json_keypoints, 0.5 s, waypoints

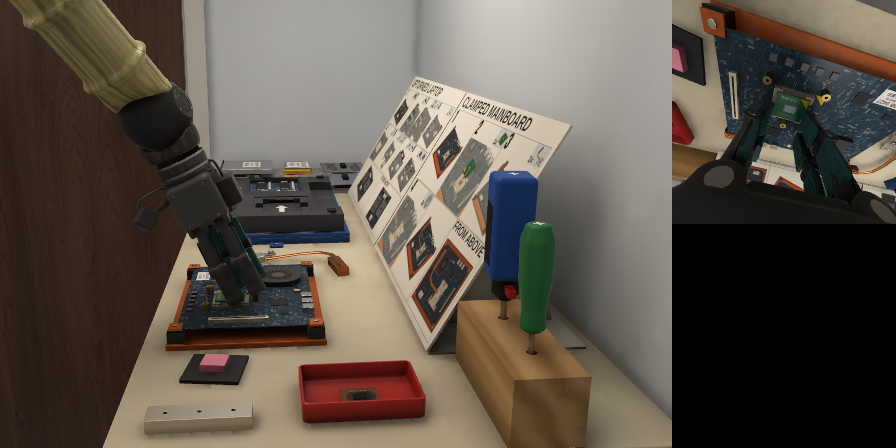R 560 123 55, 40 13 -91, -30 95 0, 37. Base. Camera 874 -703 365, -22 94 -26, 97 23 0
{"arm": {"points": [512.6, 108.2, 164.4, 568.7, 96.3, 55.2, 551.5, 150.4, 55.3]}, "base": [0.0, 0.0, 0.000]}

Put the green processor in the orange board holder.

{"arm": {"points": [512.8, 108.0, 165.1, 571.2, 88.8, 55.9, 549.4, 157.5, 55.9]}}
